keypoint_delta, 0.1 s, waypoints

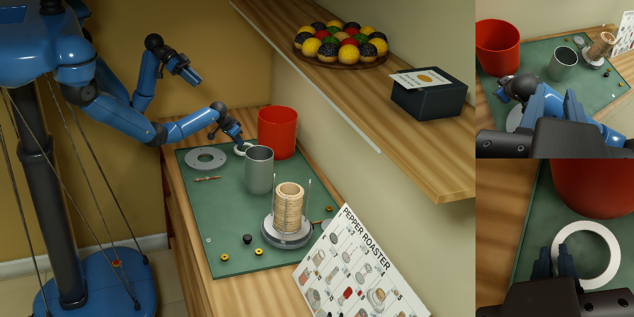R 18 1108 1818, 40 86 31, 61 0 -79, 13. L -153 782 1735, 75 55 -38, -37 -13 -92, 28. Base. Camera 1156, 1 55 84, 100 -1 0

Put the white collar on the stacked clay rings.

R498466483502501496497501503 L501498499499503501499502501 B500500500
